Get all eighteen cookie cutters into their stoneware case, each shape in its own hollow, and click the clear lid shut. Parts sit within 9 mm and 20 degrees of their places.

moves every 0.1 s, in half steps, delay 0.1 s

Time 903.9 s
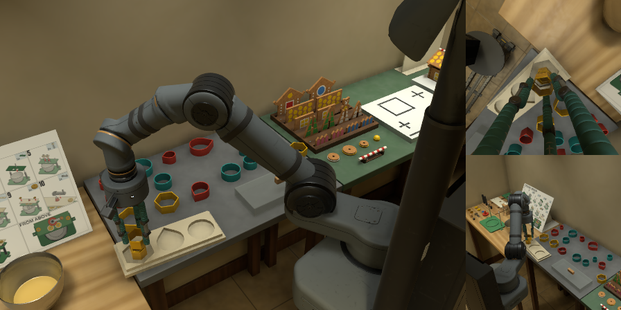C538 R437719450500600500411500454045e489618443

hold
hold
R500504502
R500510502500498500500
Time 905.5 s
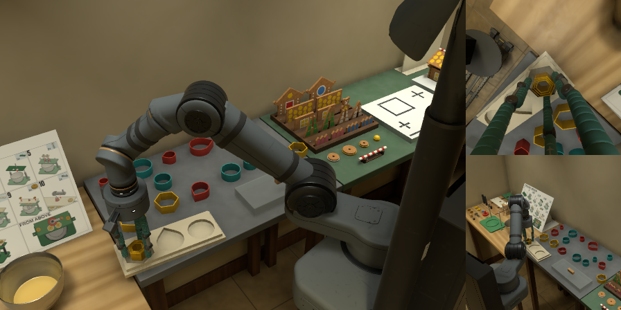C538 R437728450500600500412500453053e486622444

R500492500
R500482500
R500474500
R503470503
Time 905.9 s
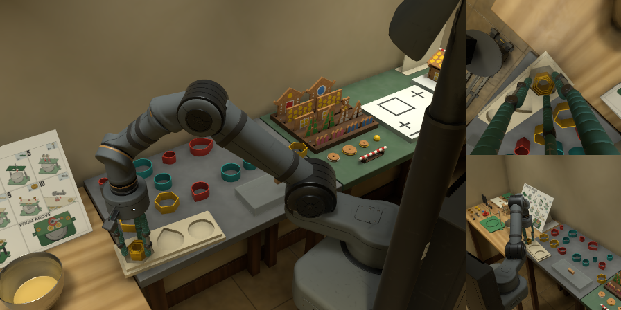C538 R437725450500600500412500453053e487620443

R520474521500496500500
R540482542500492500495
R562488563500488500500
R577492577500486500491
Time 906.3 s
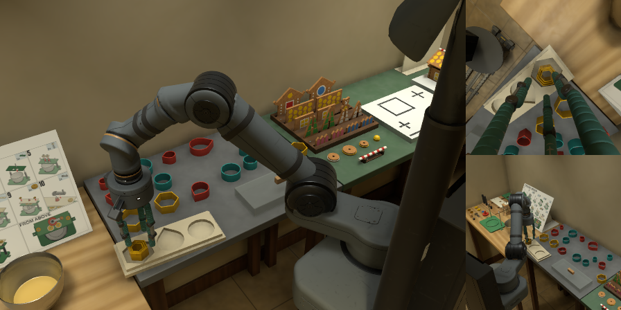C538 R441721455500600500413500451053e491617446

R584494584500484500500
R583496586500484498497
R583498586500484498500
R586498585498484498496
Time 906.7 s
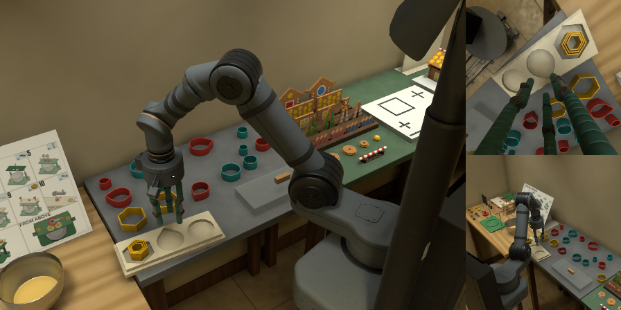C538 R460719474499600500420500440041e507609459

R586498585500484498500
R583500586500484500496
R584500584500484500500
R584500584500484498496
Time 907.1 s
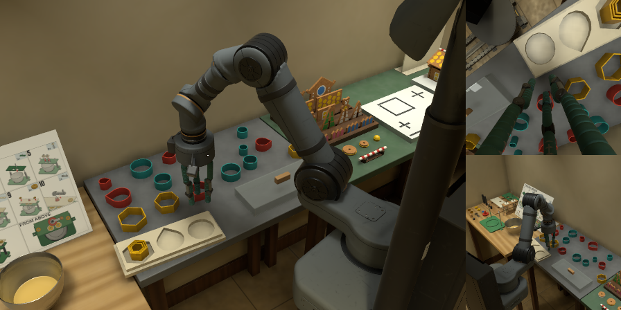C538 R477719490499600500427499431034e516607468

R583502586500484498500
R583502586500484498496
R583502586500484500500
R584502584500484500496
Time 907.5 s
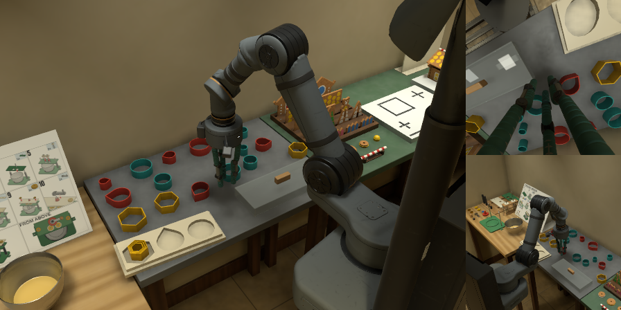C538 R495719509500600500436500423026e528607479

R584504584500484500500
R583504586502484500496
R583504586502484500500
R583504586502482498500
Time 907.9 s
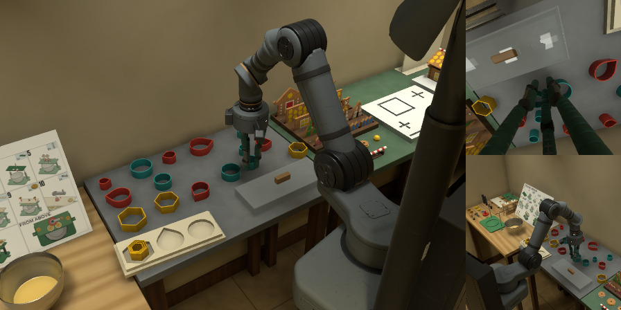C538 R513720527500600499446499416019e539609490

R584506584500482498500
R582508584500484500500
R580510583502486500500
R575512578502486500497
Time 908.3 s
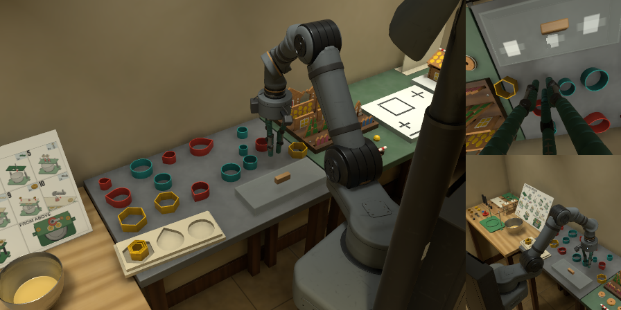C538 R531721546500600499457499410019e550614501

R556512560502488500497
R538512539502492500500
R518508518
hold
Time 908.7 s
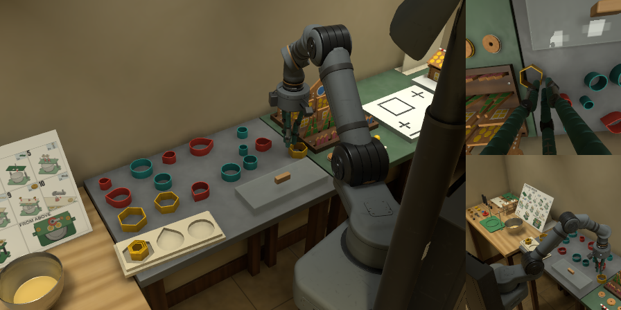C538 R545724559500600499465499406016e558620510

hold
hold
hold
hold
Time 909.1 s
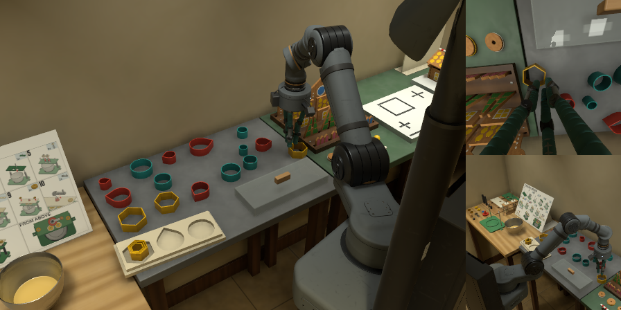C538 R545724559500600500465500406016e558620510

R500500500
R500502500
R496506501500498500500
R491512502
R493514503
R498516500
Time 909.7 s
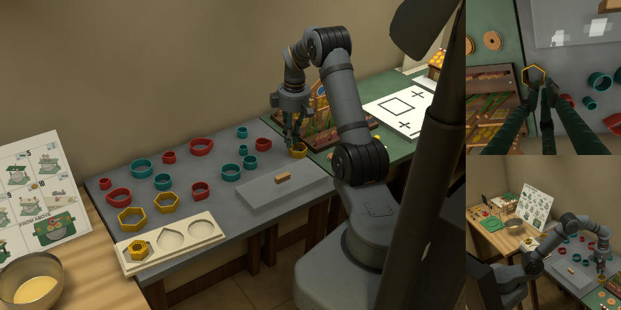C538 R544725559500600500466500406016e557621511

R500520500
R500524500
R500520500
R500514500
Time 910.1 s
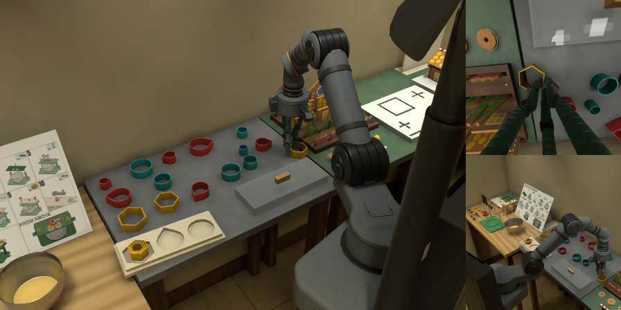C538 R544730560500600500466500406016e557623512

hold
R500502500
hold
R500500500500500500484
hold
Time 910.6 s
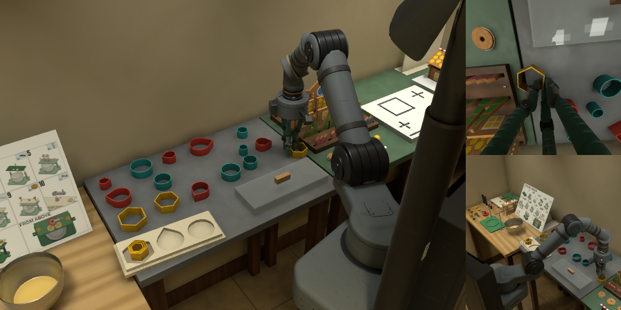C538 R544732560500600500466500406016e557624513

hold
hold
hold
hold
hold
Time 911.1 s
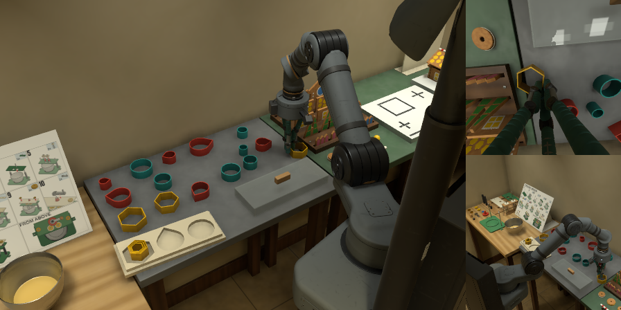C538 R544732560500600500466500406006e557624513

hold
hold
hold
R500498500
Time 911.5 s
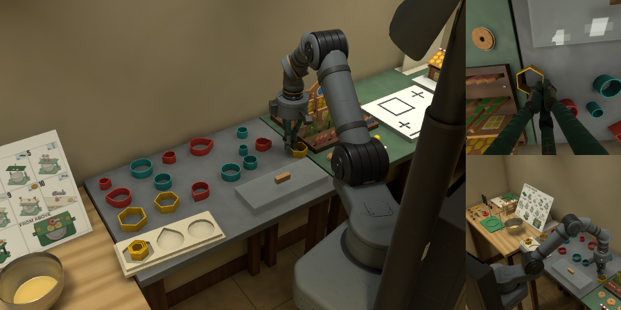C538 R544732560500600500466500406004e557624513

R500492500
R489490493
R467494484
R454500477
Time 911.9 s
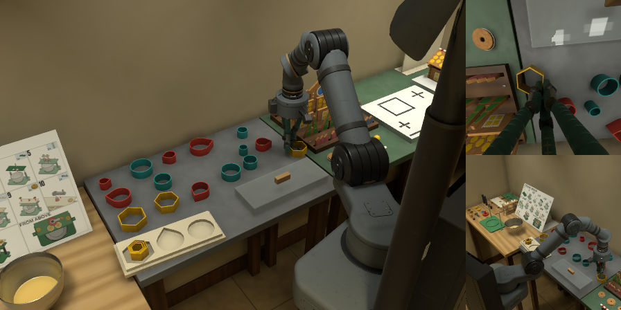C538 R542730559499600500466500406004e556623512

R454502477500500498500
R469504483
R487506493
R498508500500500502513
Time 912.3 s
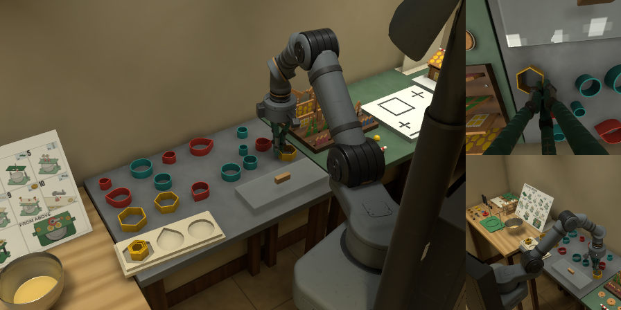C538 R534731555501600500466500406004e550622510

hold
hold
hold
hold
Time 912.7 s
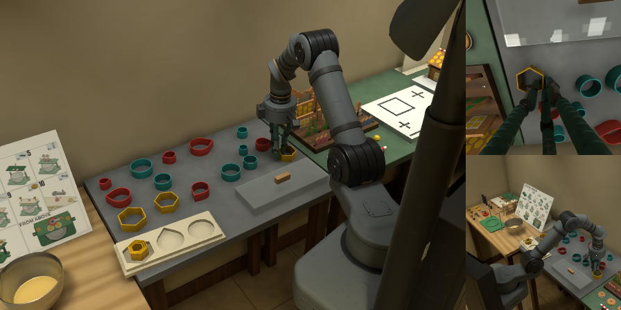C538 R534732555500600500466500406019e550622510

hold
R500494500
R500486500
R500476500
R500470500
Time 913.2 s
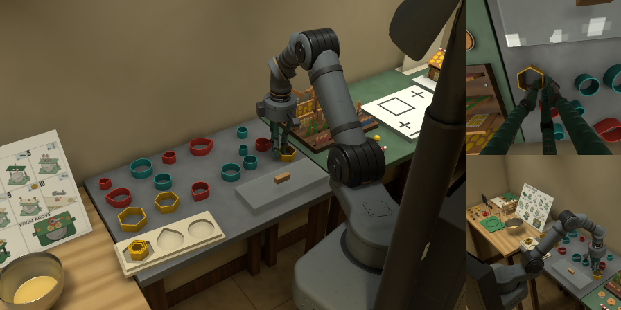C538 R534730555500600500466500406019e551622510

R502470500500498500506
R504474501500496500500
R508478500500492500516
R513482499498488500500
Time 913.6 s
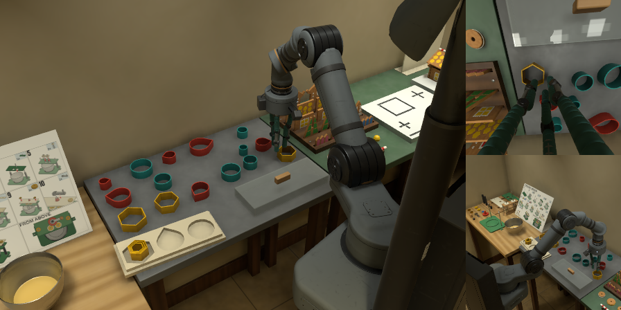C538 R535723555500600501469500405028e552618507

R516488500498486500521
R518492502500486500500
R518498502500486500518
R516502502500486500500
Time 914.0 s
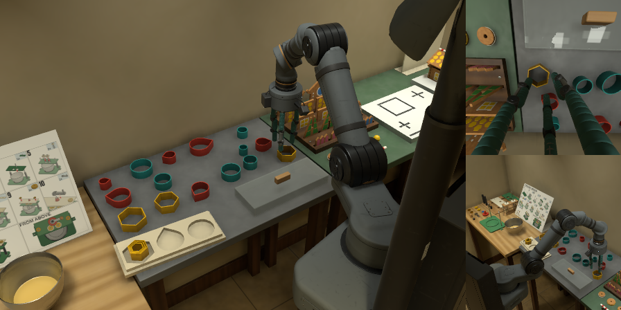C538 R539721555500600500479500402053e555617507

R514508501500488500508
R513516499500488500500
R509516498500492500500
R504508501
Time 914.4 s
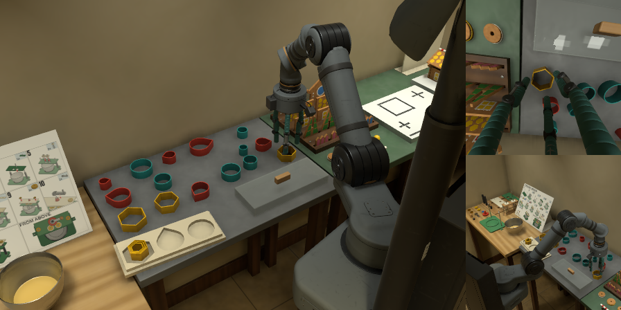C538 R541723555500600500487500401061e556618507

hold
hold
hold
R500502500500496500500
R500506502500494500500
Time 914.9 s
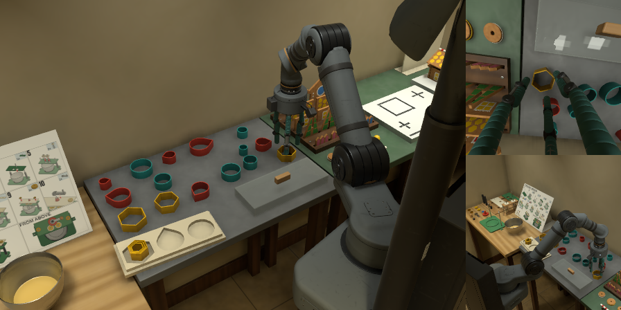C538 R541724555500600500488500401061e556618508

R500508502500492500500
R502508502500490500500
R502510500
R500514500
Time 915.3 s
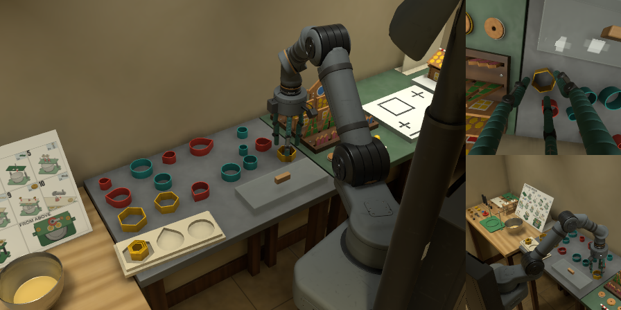C538 R542726555500600500494500400061e556619508

R498518500
R500522500
R500518500
R502512500500500500489
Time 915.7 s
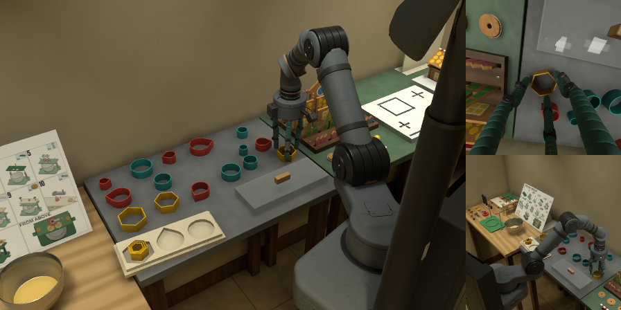C538 R542730555500600500494500400061e556621510

R500506500
R500502500
hold
R500498500
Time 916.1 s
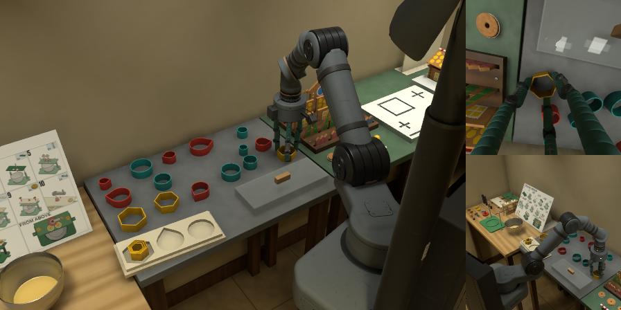C538 R542731555500600500494500400053e556621510

R500486500
R500474500
R500460500
R495454495
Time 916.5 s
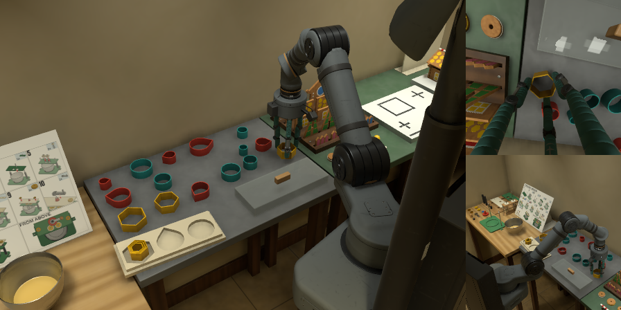C538 R542726555500600500494500400053e556619508

R473460474
R448474448
R426484426
R416488416
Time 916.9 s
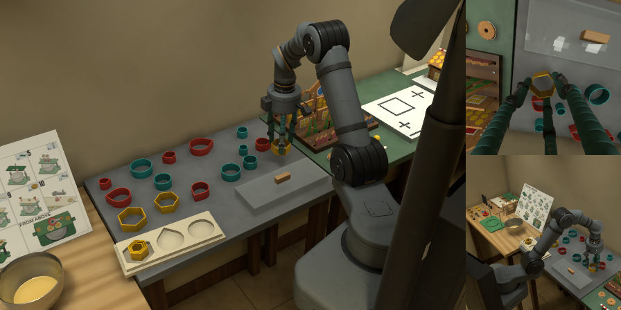C538 R532719546500600500494500400053e551613500

R413490411
R415492412e456480449
R413494411e455486453
R413496413498498500500e451490452
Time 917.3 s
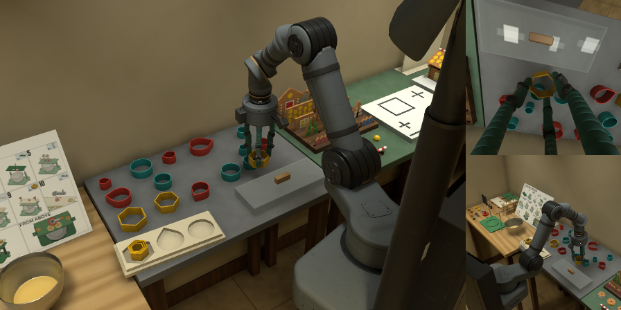C538 R515717529500600501494501400053e544608491

R413496413e449492452
R413496411e449494452
R415496412500500500500e449496454
R415498412
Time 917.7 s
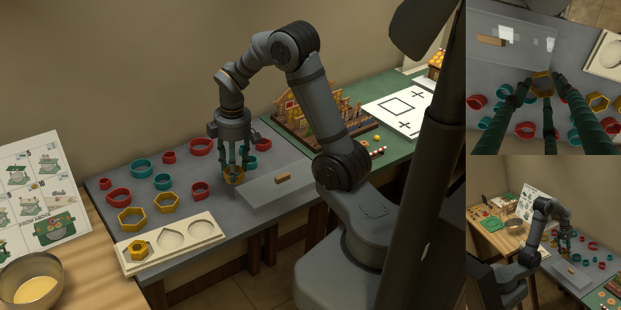C538 R496717510500600500495500400053e533606480

R413498413
R413498413
R413498411
R413500411
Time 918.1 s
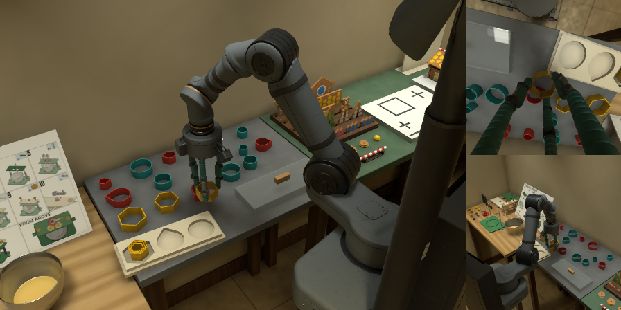C538 R475716488500600501495501400053e518607467

R413502413
R413502413
R413502411
R413504411500498500500
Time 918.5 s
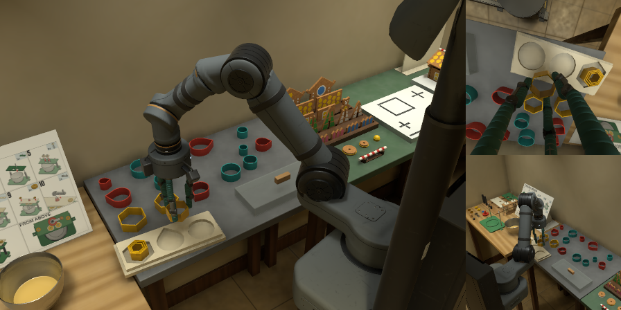C538 R458716472500600500495500400053e508610459

R414506415
R421508421
R440510439
R460510460
